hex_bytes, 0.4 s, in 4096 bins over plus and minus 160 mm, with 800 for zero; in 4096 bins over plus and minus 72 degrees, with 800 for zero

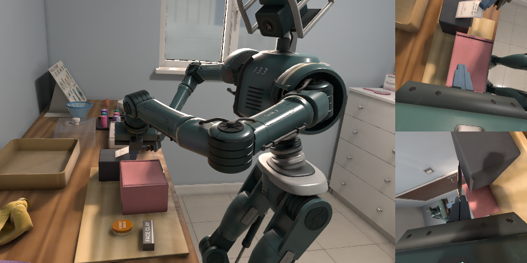R -184 432 1124, -37 9 -92, 15 99 4, 0. L -164 379 906, -15 86 48, 97 3 25, 0. Base. Camera 545, 2 31 95, 100 -7 0

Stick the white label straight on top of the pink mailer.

60767D9857AF7DA85EFFF800800800800800800FF0800800800
